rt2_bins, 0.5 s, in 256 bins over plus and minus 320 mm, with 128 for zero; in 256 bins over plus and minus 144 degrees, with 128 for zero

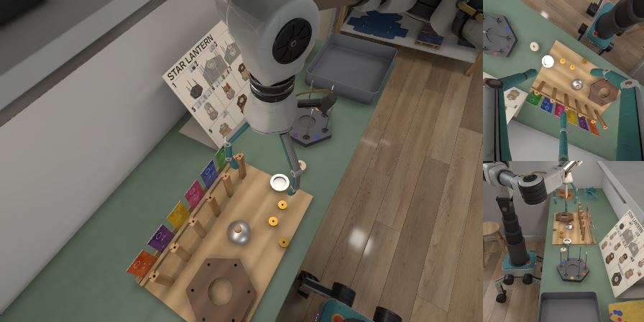R 431 -176 253, 0 0 -100, 0 100 0, 127, tips 0 -69 200, 61 35 200, -61 35 200. Base. Camera 312 67 706, 33 -41 -85, -86 -51 -8

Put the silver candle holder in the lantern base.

0 129 108 108 128 128 128 132 128 136 128 121 124 128 135 124 128 128 128 128
